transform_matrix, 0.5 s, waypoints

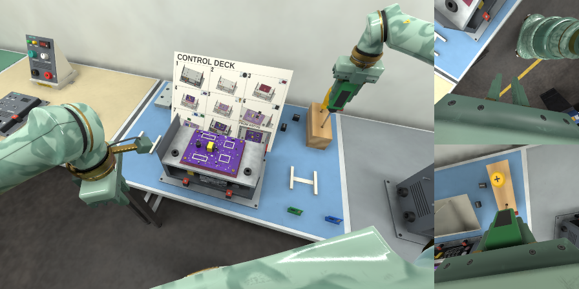R 508 -525 221, -1 -1 -100, -48 -88 2, 42. L 333 142 222, -2 1 -100, -100 1 2, 22. Base. Camera 113 -18 646, 58 -14 -80, -24 -97 0
right matrix: 0.876 -0.482 -0.012 0.508 -0.482 -0.876 -0.012 -0.525 -0.004 0.016 -1.000 0.221; gripper: 0.042
left matrix: -0.015 -1.000 -0.023 0.333 -1.000 0.015 0.006 0.142 -0.006 0.024 -1.000 0.222; gripper: 0.022
base: 0.000 0.000 0.000

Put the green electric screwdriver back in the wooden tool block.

right matrix: 0.876 -0.482 -0.010 0.507 -0.482 -0.876 -0.014 -0.525 -0.002 0.017 -1.000 0.169; gripper: 0.031
left matrix: -0.015 -1.000 -0.024 0.332 -1.000 0.015 0.006 0.143 -0.006 0.024 -1.000 0.222
